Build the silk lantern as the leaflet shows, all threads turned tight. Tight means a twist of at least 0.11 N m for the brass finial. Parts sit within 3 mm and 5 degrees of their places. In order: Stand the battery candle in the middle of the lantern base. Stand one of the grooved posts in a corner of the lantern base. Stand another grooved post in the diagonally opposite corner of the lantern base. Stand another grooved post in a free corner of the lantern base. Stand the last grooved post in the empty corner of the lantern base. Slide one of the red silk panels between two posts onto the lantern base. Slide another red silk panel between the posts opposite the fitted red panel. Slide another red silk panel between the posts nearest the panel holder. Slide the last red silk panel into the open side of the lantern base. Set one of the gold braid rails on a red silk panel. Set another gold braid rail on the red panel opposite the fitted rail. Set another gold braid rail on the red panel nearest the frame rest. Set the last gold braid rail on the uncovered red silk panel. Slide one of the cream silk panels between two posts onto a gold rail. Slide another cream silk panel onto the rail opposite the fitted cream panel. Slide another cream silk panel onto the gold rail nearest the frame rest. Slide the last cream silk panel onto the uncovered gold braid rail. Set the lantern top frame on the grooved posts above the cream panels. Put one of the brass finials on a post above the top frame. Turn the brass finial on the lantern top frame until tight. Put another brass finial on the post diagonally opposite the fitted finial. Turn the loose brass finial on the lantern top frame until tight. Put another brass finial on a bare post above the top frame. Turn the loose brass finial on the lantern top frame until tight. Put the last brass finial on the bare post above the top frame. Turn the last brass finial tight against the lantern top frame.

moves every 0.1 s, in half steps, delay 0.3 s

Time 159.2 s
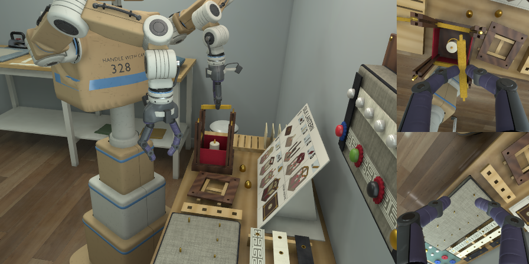C526 R477603432500600500583500556035t500474646i500526646e425519448 L517602514508600501500501400007t500511645i500488646e517512564

L499510504
hold
hold
hold
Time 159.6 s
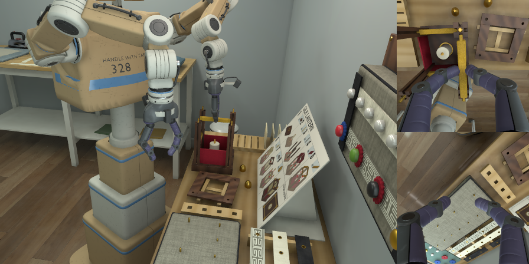C526 R477603433500600500583500556035t500474646i500526646e425519448 L517610512508600499486501401007t500511645i500488646e518516562

hold
L500498506
hold
L500498506
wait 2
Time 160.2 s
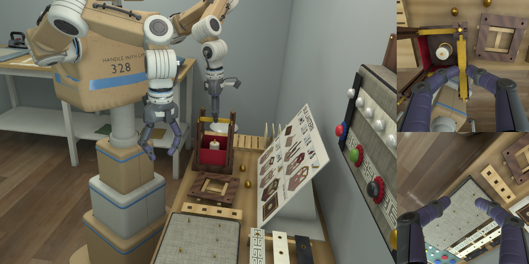C526 R477603432500600500583500556035t500474646i500526646e425519448 L517610512508600499486500401007t500511645i500488646e518516562

hold
L499500502
L497504500502500501500
L497506500
L497506503503500500500
L497506503
